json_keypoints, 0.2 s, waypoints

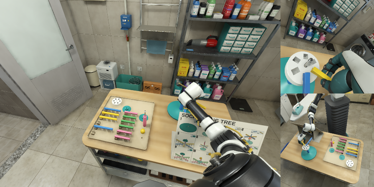R 409 -671 172, 4 -11 -99, 27 -96 12, 6, tips 15 35 124, 24 57 125, 5 56 125, -10 43 56, -22 42 51. Base. Head -30 42. Camera 64 -48 790, 64 -37 -67, -50 -87 0
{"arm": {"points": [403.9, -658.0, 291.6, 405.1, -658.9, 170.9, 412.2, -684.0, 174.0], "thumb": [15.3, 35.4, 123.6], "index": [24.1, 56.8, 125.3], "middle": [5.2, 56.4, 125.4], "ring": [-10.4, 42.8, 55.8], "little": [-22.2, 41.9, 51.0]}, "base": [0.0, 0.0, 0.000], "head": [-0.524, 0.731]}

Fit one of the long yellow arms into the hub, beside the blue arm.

{"arm": {"points": [404.8, -647.8, 291.1, 405.6, -651.7, 170.8, 407.8, -671.5, 173.1], "thumb": [18.8, 58.5, 113.8], "index": [21.4, 44.3, 120.3], "middle": [5.0, 43.8, 118.8], "ring": [-10.5, 43.0, 55.4], "little": [-21.8, 41.9, 51.2]}, "base": [0.0, 0.1, 0.000]}
